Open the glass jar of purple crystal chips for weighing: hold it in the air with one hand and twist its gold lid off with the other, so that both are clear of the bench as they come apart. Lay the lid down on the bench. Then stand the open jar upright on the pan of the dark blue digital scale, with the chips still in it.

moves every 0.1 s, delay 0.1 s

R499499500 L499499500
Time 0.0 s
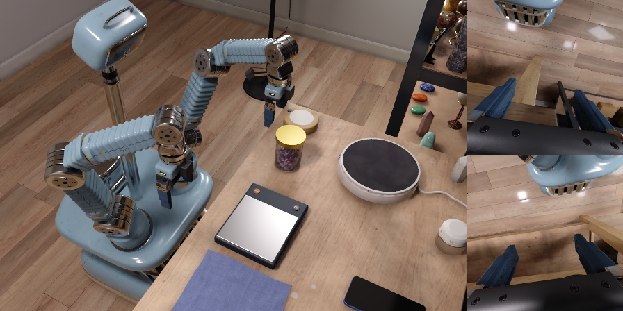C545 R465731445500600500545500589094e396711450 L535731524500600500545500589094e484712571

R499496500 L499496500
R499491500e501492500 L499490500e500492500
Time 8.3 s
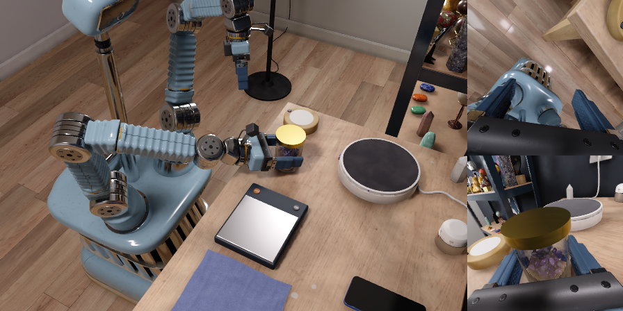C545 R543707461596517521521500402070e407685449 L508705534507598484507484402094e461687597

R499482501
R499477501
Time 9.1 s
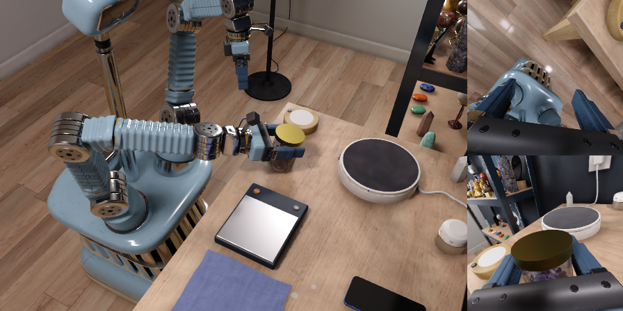C545 R543698461596517520520500402072e406685449 L508705534507598484507484402094e461687597

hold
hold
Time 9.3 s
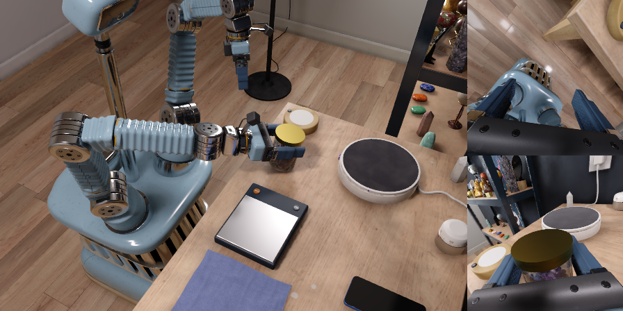C545 R543698461596517520521500402072e406685449 L508705534507598484507484402094e461687597

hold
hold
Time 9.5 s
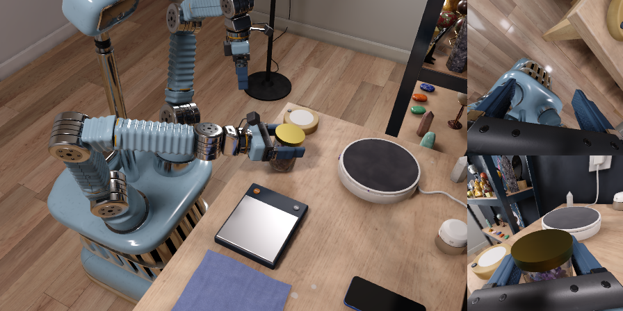C545 R543698461596517520521500402071e406685449 L508705534507598484507484402094e461687597

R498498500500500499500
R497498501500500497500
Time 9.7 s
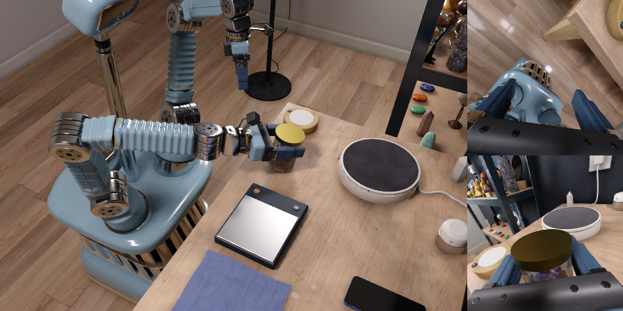C545 R543698461596517520521500402071e406685449 L508705534507598484507484402094e461687597

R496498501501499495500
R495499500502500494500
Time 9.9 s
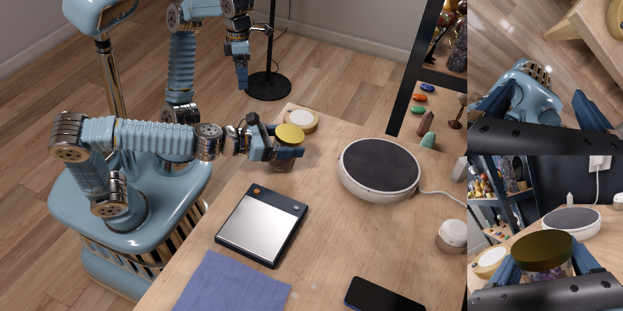C545 R543698461597516520521500402070e406685449 L508705534507598484507484402094e461687597

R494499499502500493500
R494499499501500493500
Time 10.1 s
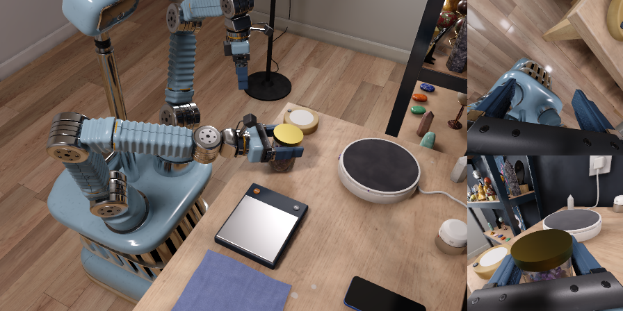C545 R542698461597512521521500402070e405685449 L508705534507598484507484402094e461687597

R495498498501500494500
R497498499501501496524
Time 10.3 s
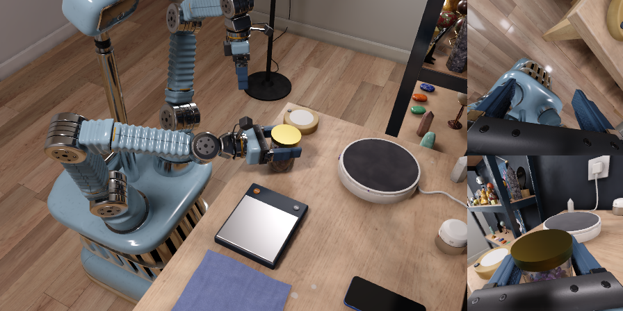C545 R541699461597507521521500402070e404685448 L508705534507598484507483402094e461687597

R498498500
R498498501500500499500
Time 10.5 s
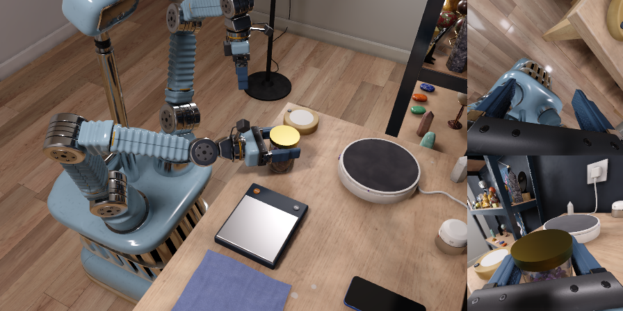C545 R540699460598504521521500402072e403685448 L508705534507598484507484402094e461687597

hold
hold
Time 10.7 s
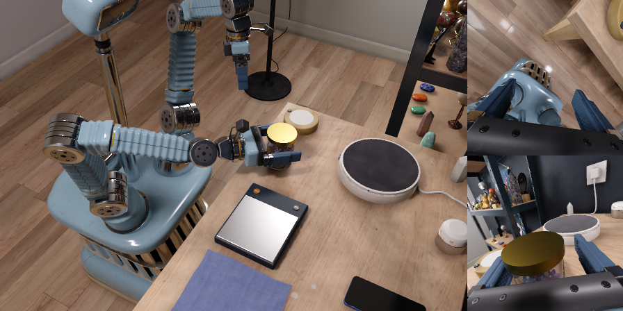C545 R540698460598503521521500402094e403685448 L508705534507598484507483402094e461687597

hold
R499501501500500501500
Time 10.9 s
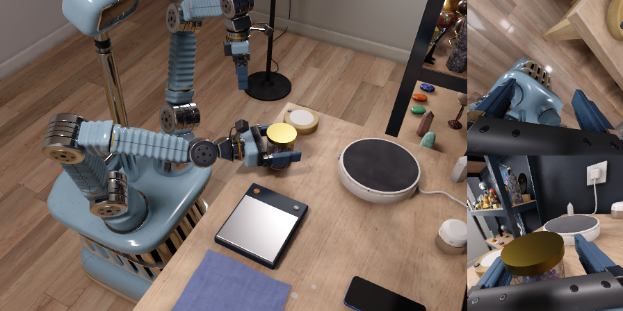C545 R540698460598503521521500402094e403685448 L508705534507598484507484402094e461687597

R498504502499500503500
R497509503499500505500
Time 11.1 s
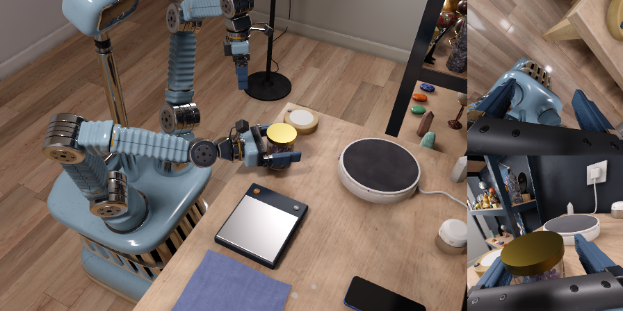C545 R540699460598504521521500402094e403685448 L508705534507598484507484402094e461687597

R495513504499500506500
R495515504499500507500
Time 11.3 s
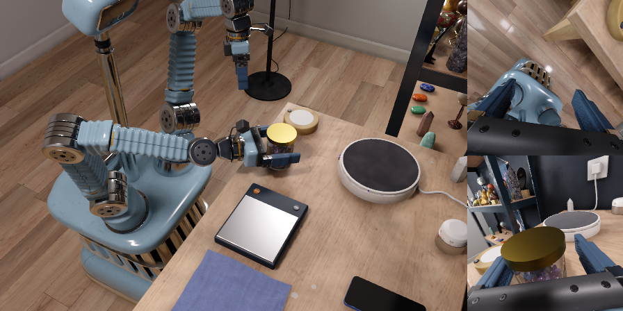C545 R540701461598508521521500402094e403685448 L508705534507598484507484402094e461687597

R495515504498500507500
R496512504499500506500
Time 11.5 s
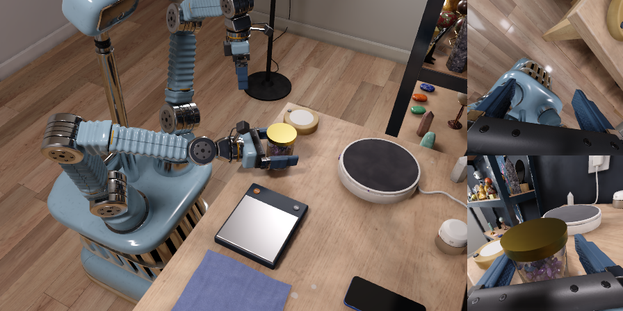C545 R539704462597512521521500402094e402685448 L508705534507598484507484402094e461687597

R496508503499500504500
hold
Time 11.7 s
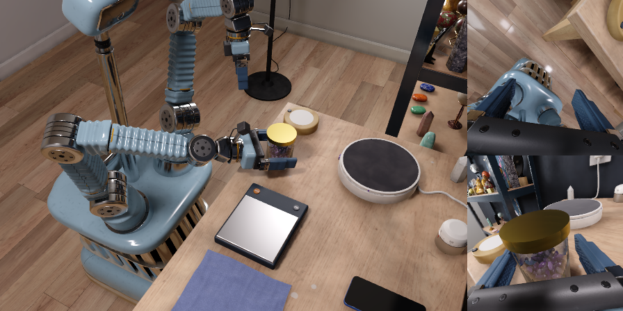C545 R538707462597516521521500402094e402685448 L508705534507598484507484402094e461687597

hold
hold
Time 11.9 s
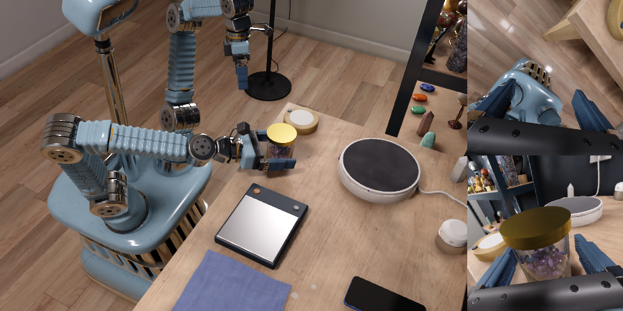C545 R538707462596517520521500402094e402686448 L508705534507598484507484402094e461687597

R499499501500500500460
R499499501500500500460
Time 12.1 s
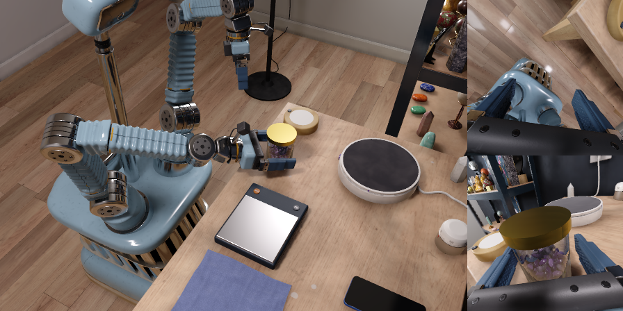C545 R538707462596517520521500402091e402686448 L508705534507598484507484402094e461687597

R499499500500500500460
R499499500500500500460
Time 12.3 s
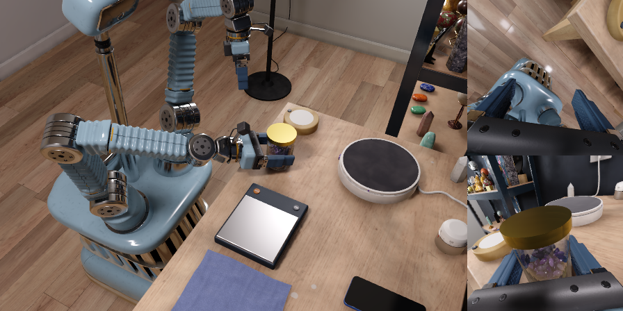C545 R538707463596517520521500402071e402686448 L508705534507598484507484402094e461687597

R499499500500500500490
R499499500500500500490
R499499500500500500490
hold
R500498500
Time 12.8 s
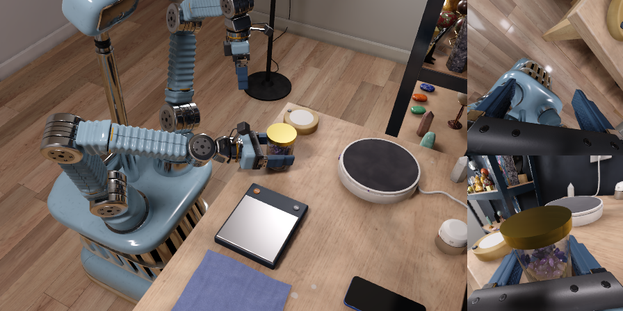C545 R538707463596517520521500402071e402686448 L508705534508598484507483402094e461687597

R500495500
R499490500
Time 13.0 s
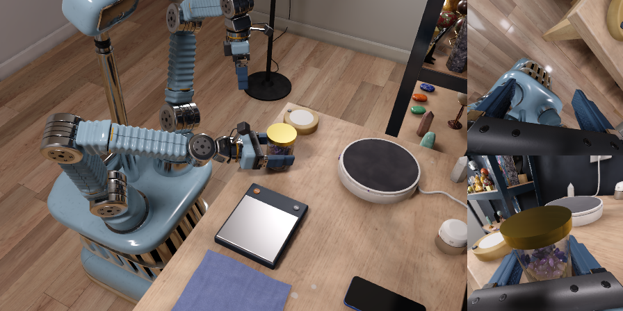C545 R538707463596517520521500402070e402686448 L508705534508598484507484402094e461687597

R498482501
R498477501
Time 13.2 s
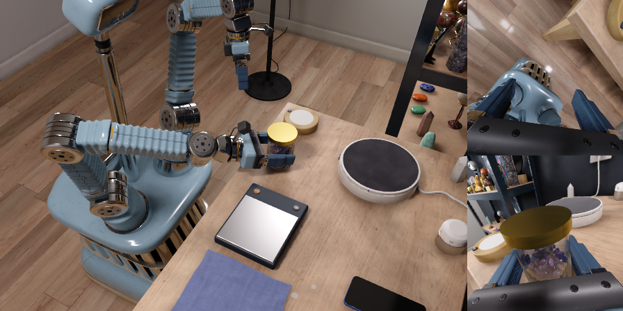C545 R538706462596518520521500402070e402686448 L508705534507598484507484402094e461687597

R499478501
R499483499
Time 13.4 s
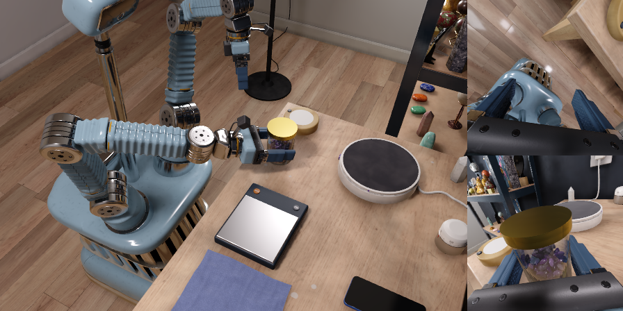C545 R538702463596517521521500402070e401686448 L508705534507598484507484402094e461687597

R499489499
hold
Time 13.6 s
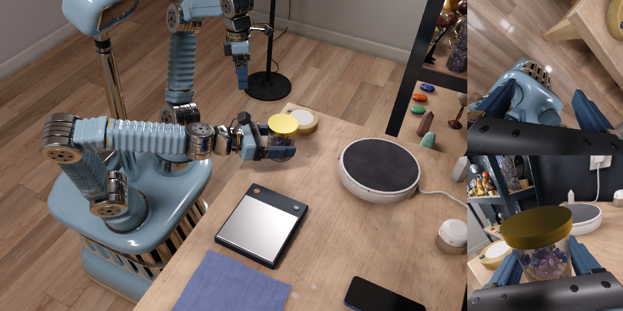C545 R538699462596517520521500402070e401686448 L508705534507598484507484402094e461687597

hold
hold
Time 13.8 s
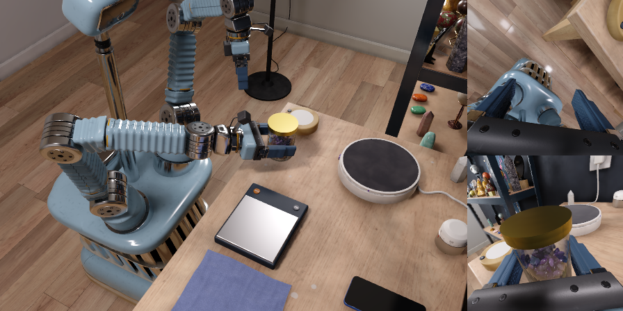C545 R538699462596517520521500402070e401686448 L508705534507598484507484402094e461687597

R495498506499499500500
R491498512498497500500
R484498523497493499500
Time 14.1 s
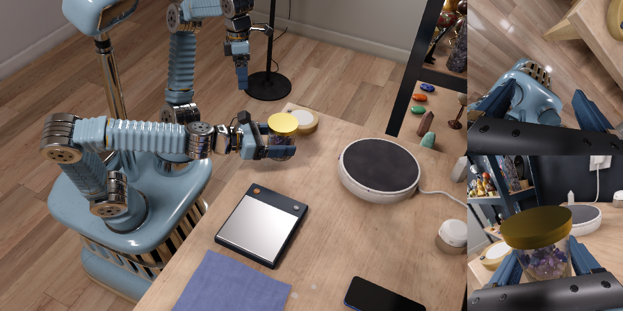C545 R537699463596517521521500402070e401686448 L508705534507598484507484402094e461687597

R478498531497491499500
R471499541496488499500
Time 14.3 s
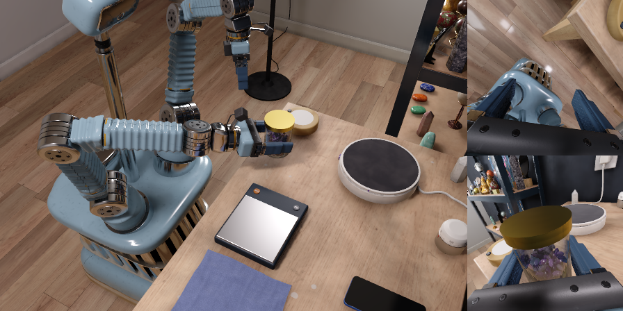C545 R535699466596518524524498403070e399686448 L508705534507598484507484402094e461687597

R467499546494486500500
R465501548494485499500
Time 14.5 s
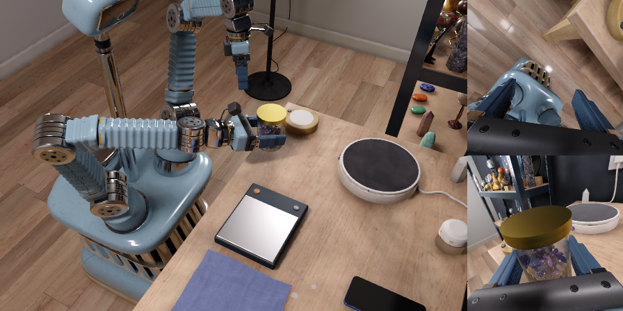C545 R530699474594518530532495405070e395686448 L508705534507598484507484402094e461687597

R466502547494486499500
R468508544495487499500e487506493
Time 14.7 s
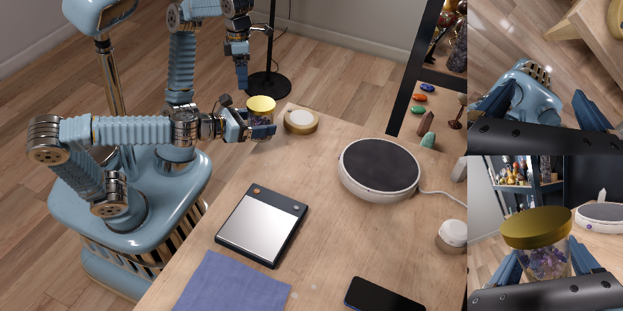C545 R523699483590519538540491409070e391687448 L508705534507598484507484402094e461687597

R473517537496489499500e492506490
R479529529497491499500
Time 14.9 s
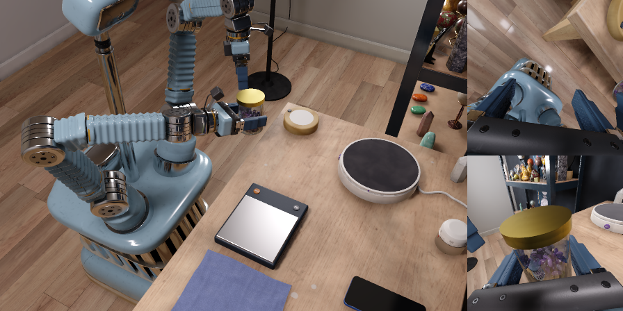C545 R517701492587520545548488413070e388688447 L508705534507598484507483402094e461687597

R484537522497493499500
R487541517498494499500 L499498499
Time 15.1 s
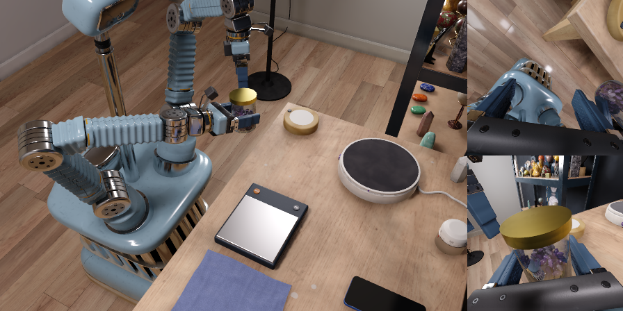C545 R513706498584520550553486417070e387689445 L508705534507598484507483402094e461687597

R490539513498496499500 L499498497500501500500
R494528508 L497498490500502500500
